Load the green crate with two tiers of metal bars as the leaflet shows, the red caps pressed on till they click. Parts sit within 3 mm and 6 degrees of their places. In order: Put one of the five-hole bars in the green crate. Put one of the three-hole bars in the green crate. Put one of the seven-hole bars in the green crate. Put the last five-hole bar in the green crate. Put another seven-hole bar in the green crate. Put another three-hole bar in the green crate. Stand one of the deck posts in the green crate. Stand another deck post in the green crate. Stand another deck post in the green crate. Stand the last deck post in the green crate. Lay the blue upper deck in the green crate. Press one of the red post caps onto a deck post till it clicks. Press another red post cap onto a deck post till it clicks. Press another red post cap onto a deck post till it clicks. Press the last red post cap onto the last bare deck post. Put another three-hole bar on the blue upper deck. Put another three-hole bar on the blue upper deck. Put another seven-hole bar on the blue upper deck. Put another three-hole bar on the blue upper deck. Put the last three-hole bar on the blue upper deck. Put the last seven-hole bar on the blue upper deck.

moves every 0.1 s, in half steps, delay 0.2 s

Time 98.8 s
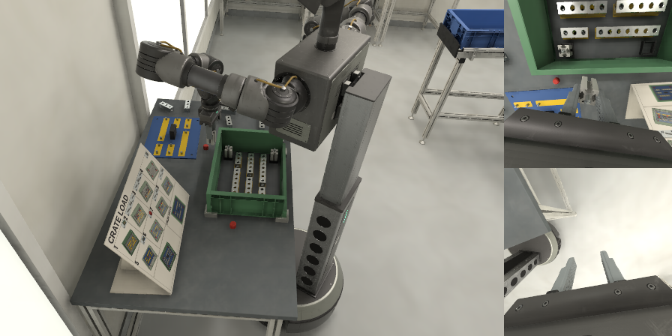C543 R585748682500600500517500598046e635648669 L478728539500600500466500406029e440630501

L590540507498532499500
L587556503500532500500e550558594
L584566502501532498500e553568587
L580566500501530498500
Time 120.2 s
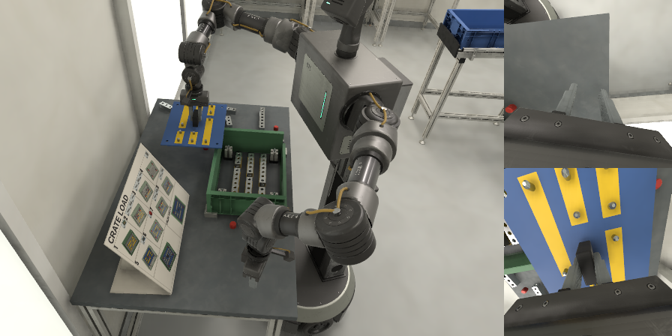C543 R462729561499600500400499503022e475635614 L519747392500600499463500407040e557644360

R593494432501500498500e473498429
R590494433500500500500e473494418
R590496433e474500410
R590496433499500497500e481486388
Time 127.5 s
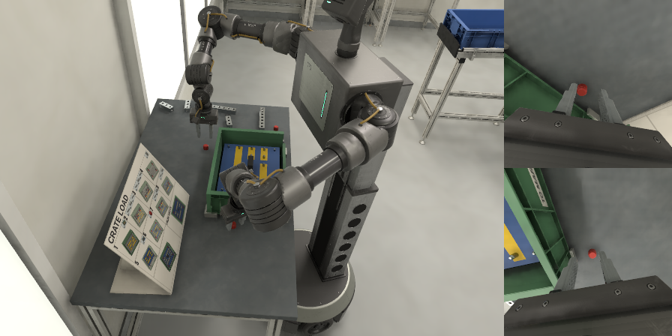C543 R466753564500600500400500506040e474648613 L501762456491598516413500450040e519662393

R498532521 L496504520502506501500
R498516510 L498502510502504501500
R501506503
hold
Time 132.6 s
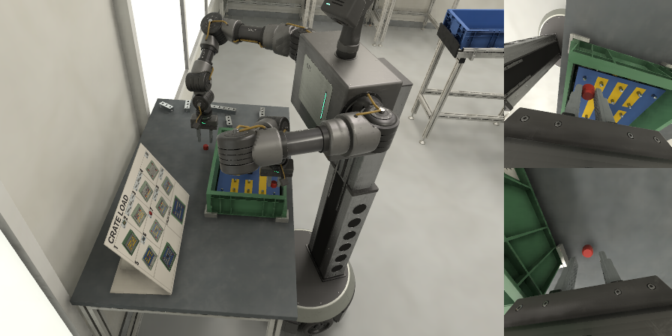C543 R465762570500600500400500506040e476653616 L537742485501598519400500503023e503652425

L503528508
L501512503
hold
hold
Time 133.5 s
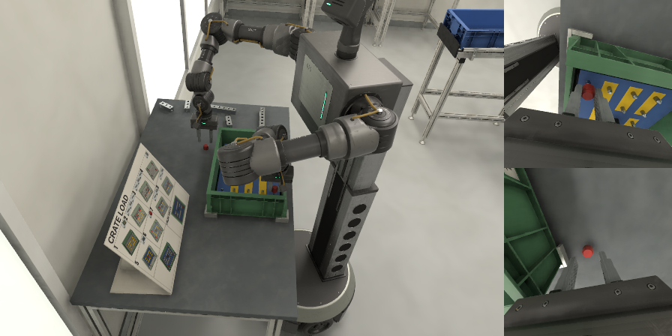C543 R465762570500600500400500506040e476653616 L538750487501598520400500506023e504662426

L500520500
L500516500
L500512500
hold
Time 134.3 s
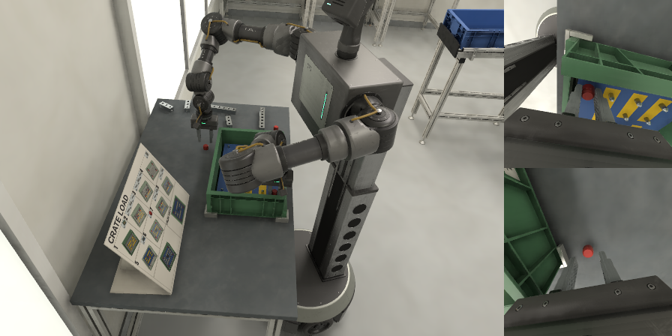C543 R465762570500600500400500506040e476653616 L538754487501598520400500506023e505666424

R501532498 L500500500498500499514
R503542499
R502536501 L500490500
R502524501500500500460 L499478497
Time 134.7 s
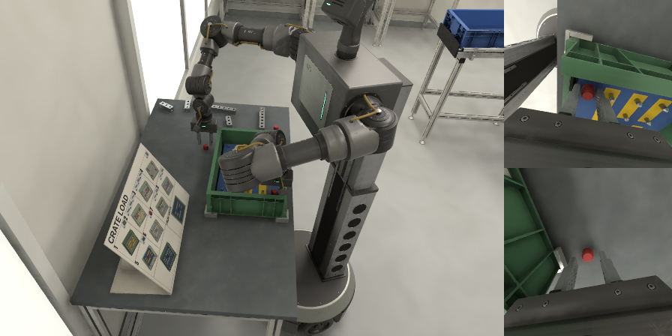C543 R465768570500600500400500506040e475657614 L538754487501598519400500506037e505666425

R500512500e504516502 L497456492
R503504499 L495440487
L490432477
L487436464497500501500
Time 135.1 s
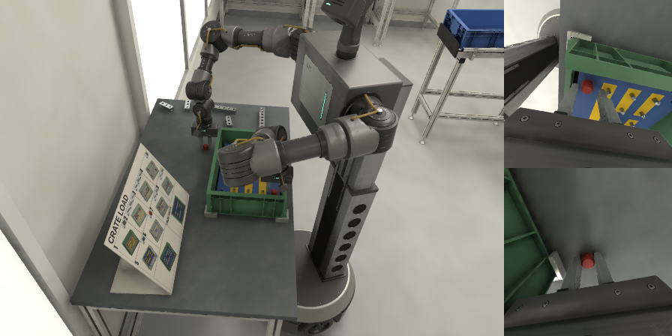C543 R465771570500600500400500506023e476661614 L537746486501598519400500506037e503657425

L482452449496498500500
L478472437496498500500
L472492420496500500500e538474407
L470506404494500500500
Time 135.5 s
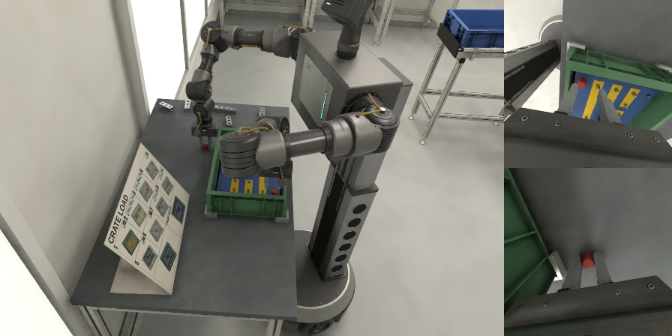C543 R465771570500600500400500506023e476661614 L533736476501599517400500505037e506645414

R500490500 L471514395494498500500
R500480500 L475516391494498500540
R500466500 L479518388492498499540
R500456500 L483518387491500501540
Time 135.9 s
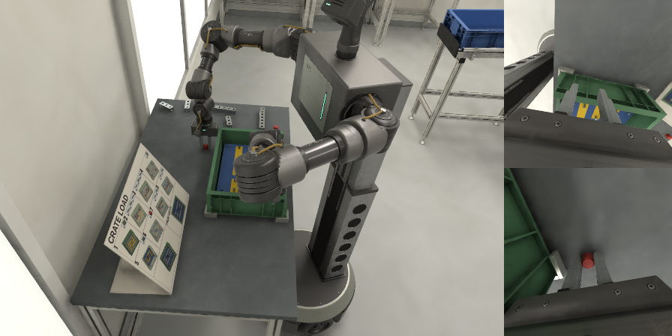C543 R465769570500600500400500506023e476660615 L527738454501599513400500505037e519644390

R502462501 L490518388493500501540e579498422
R500474500 L492518387493498501540
R500488500 L497518386493498501532
L503518387491498501500
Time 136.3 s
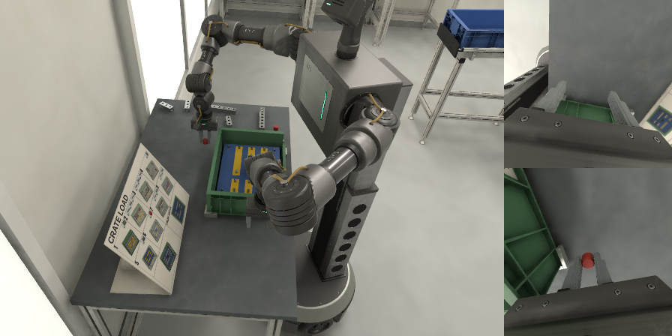C543 R465762569500600500400500506023e476655617 L524741431500600508400500504092e536644373

L507518388492498499500
L509516393494498500500
L512514408493500501500e567500469
L512512423e552494478
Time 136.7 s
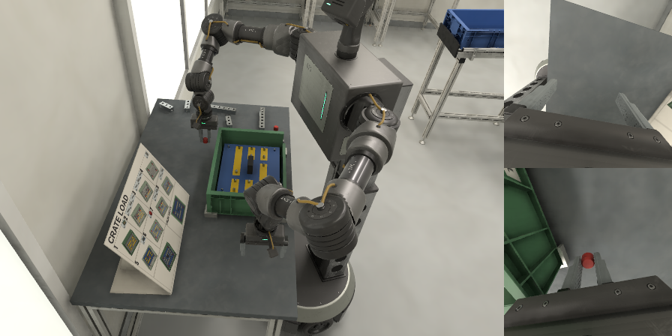C543 R465761569500600500400500506023e476655617 L524745410501600503400500503110e549645364

R500498500 L508506449496500500500e531500487
L506502470e518502492
L503502486
hold
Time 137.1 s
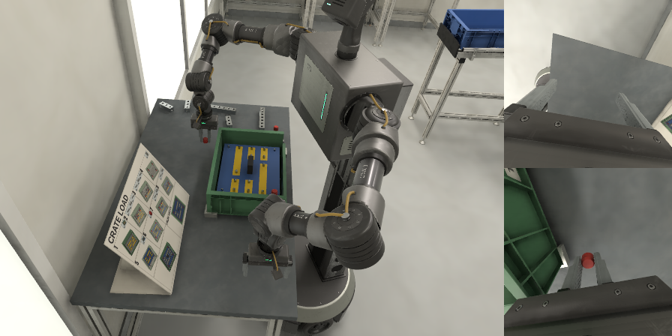C543 R465761569500600500400500506023e476654617 L526747395500600500400500503110e562645358

L500500500
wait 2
R502492496500498500500
R503480493500494500500
R507458483500490500500
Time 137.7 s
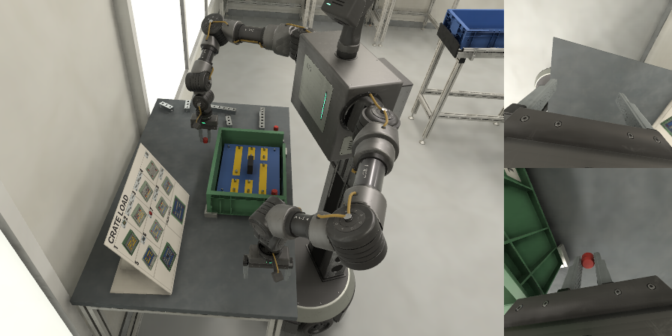C543 R465761569500600500400500505023e476654617 L526747394500600500400500503110e563645358

R511440474500486500500
R514422467500480500500
R517414464501476498500e489438478
R521422463501474498500
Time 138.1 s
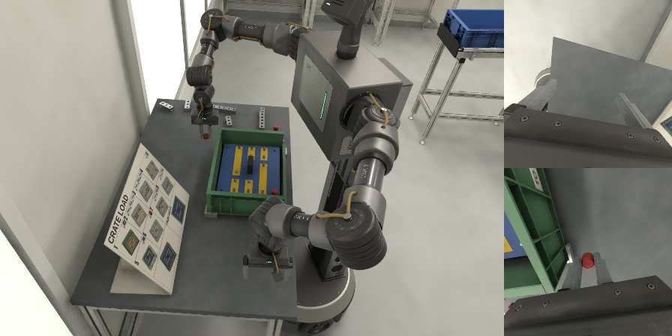C543 R467749564500600500400500495023e475647616 L526747394500600500400500503110e563645358

R525440465500472500500
R533462468500468500500
R541474469501464498500
R547486474501460498500
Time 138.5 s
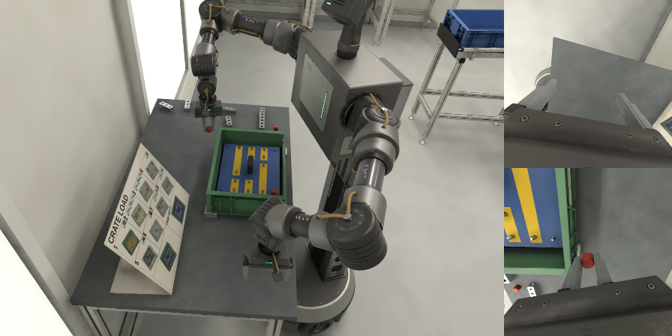C543 R472736558499600500403499477023e474639612 L527747394500600500400500503110e562645358

R552494483500460500500
R554504490500464500500
R551512497500468500500
R543526500500474500500
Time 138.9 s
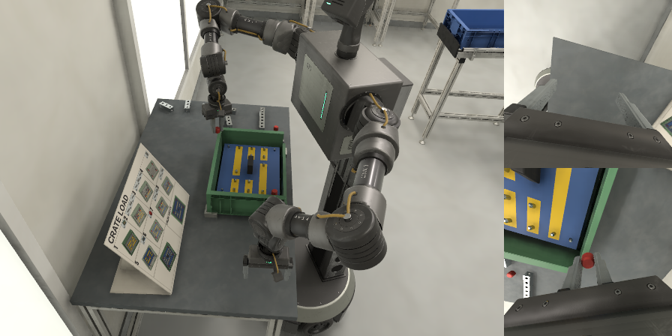C543 R482734553500600500413500451023e471637606 L526747394500600500400500503110e562645358

R535540504500480500500e493534484
R526556504501486498500e494544489 Le504504500
R518562503501490498500e495550491
R510550502
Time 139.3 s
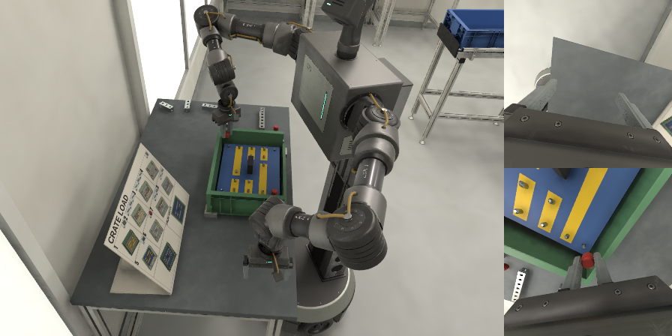C543 R491742553500600500424500435023e469644602 L526747394500600500400500503110e563645358

R506532502499498502500
R501514503
hold
R500500500
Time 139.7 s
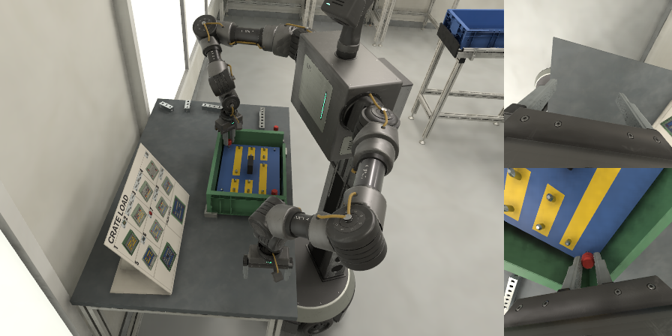C543 R492750553500600500425500433023e469651601 L526747394500600500400500503110e563645358

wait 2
R500502500
R500506500499498497500
R500512500
R500518500
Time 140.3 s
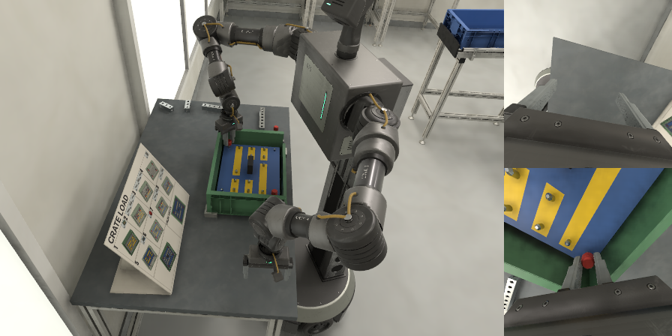C543 R492750553500600500425500433023e469651601 L526747394500600500400500503110e563645358

R500520500
R500518500
R501514498
R501510498
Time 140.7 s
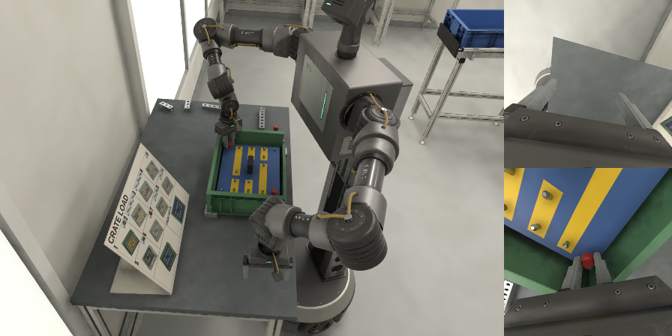C543 R492754553501600500426501433023e470654602 L526747394500600500400500503110e563645358

hold
hold
hold
R500504500
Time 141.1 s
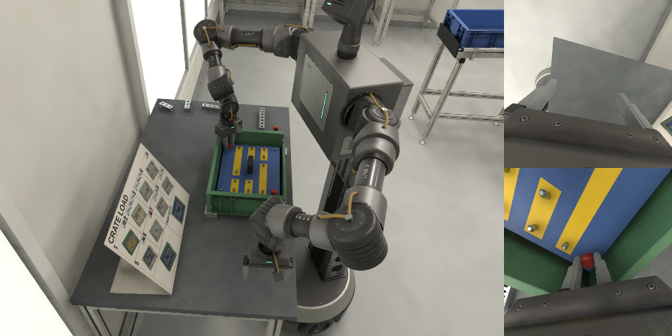C543 R492754553500600500426500433023e470655601 L527747394500600500400500503110e563645358

R502502501500502500514
R502500501500502500511
hold
R500500500
R500498500
R500490500
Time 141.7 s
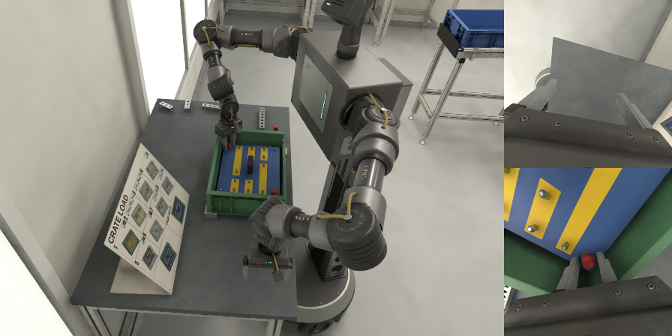C543 R492755553501600500425500433034e470655601 L526747394500600500400500503110e563645358

R500480500
R499460502
R500444506500504500500
R500436511500508500500
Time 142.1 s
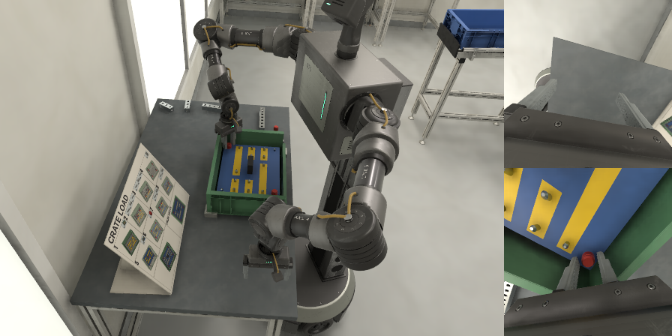C543 R492752553501600500425500433034e470651602 L526747394500600500400500503110e563645358

R501440518500512500506e508446523
R501456524500516500500e511458526
R501476530500518500500e514474534
R500494532500520500500e515492537
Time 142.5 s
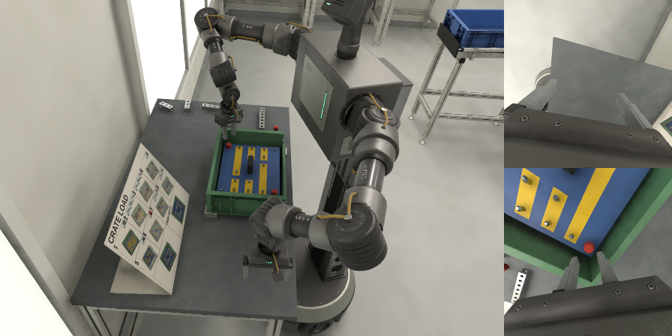C543 R492739556500600500421500439040e471641607 L526747394500600500400500503110e563645358

R500502532500522500500e516502539
R500504526500518500500
R501504518502510501500
hold
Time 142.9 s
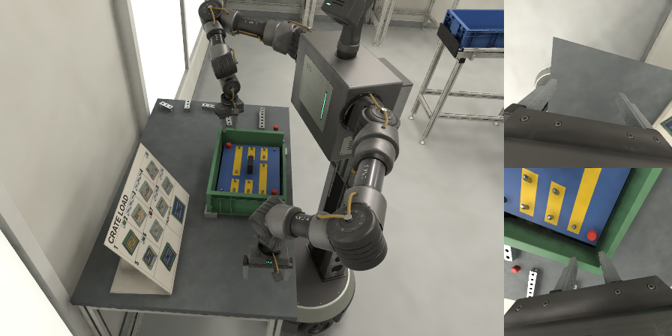C543 R492738563500600499413500451040e475641614 L526747394500600500400500503110e563645358

hold
hold
hold
hold
